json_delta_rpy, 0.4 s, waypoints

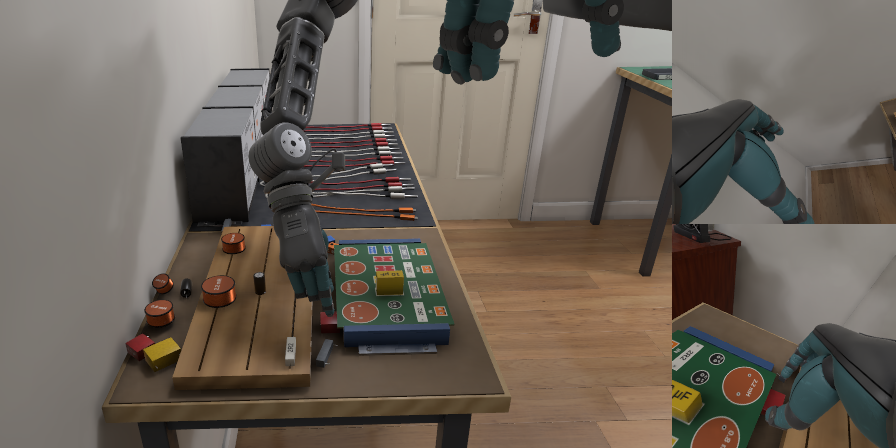R 429 -112 56, -24 11 -97, 40 92 0, 26, tips 15 19 125, 15 75 126, 6 43 74, -10 40 66. L 449 243 459, 0 0 -100, -100 0 0, 96, tips 15 12 123, 21 -106 124, 4 -106 125, -13 -107 122. Base. Camera 702 497 514, -38 -81 -45, -90 43 -1

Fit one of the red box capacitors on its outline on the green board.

{"right": {"position": {"x": -1.4, "y": 0.5, "z": -36.1}, "rotation": {"roll": 0.5, "pitch": -0.6, "yaw": 0.5}, "thumb": {"thumb_x": 0.1, "thumb_y": -0.3, "thumb_z": 0.0}, "index": {"index_x": -0.1, "index_y": 0.2, "index_z": 0.0}, "middle": {"middle_x": 0.0, "middle_y": 0.0, "middle_z": 0.1}, "ring": {"ring_x": 0.0, "ring_y": -0.1, "ring_z": -0.8}}, "left": {"position": {"x": -0.1, "y": -0.4, "z": -0.1}}, "base": {"forward": 0.0, "left": 0.1, "turn_left": 0.0}}
